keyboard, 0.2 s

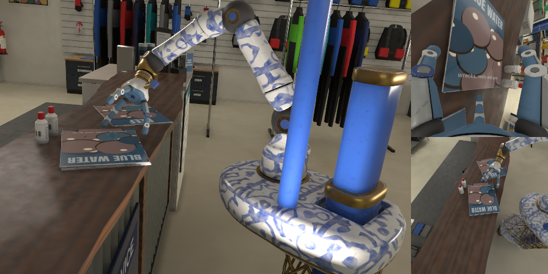R -231 312 1069, -27 60 -75, -92 -40 1, 142, tips 0 -82 146, 71 41 147, -71 41 147. Camera 366, 2 31 95, 100 -8 0

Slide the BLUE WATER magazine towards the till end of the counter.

> a3 f2 s7
